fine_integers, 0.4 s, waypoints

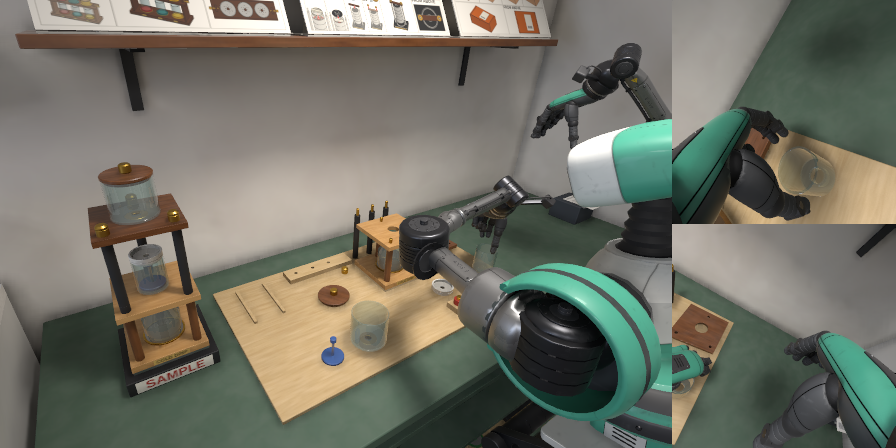R 438 -340 414, 0 0 -100, 98 -18 0, 96, tips 15 -12 123, 21 106 124, 4 106 125, -13 107 122, -28 104 102. L 479 -229 120, 0 0 -100, -78 62 0, 76, tips 15 -1 125, 24 -92 125, 6 -92 126, -10 -40 66, -21 -39 59. Base. Camera -79 665 660, 74 -48 -46, -54 -84 2
43783,-34033,41392,24151,20091,-99,9600,1498,-1205,12306,2110,10565,12424,397,10633,12532,-1253,10668,12163,-2813,10436,10223,47896,-22905,12041,-13605,28304,64,7603,1504,-114,12452,2390,-9218,12520,638,-9218,12552,-962,-3967,6630,-2148,-3857,5927,0,0,0

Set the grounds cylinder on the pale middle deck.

43763,-34025,41410,24150,20090,-96,9600,1492,-1200,12307,2112,10562,12425,393,10631,12533,-1256,10666,12164,-2816,10434,10224,47839,-22753,8894,-13626,28299,74,7627,1506,-99,12450,2388,-9237,12518,634,-9236,12552,-963,-3946,6587,-2131,-3858,5932,-1,-4,1
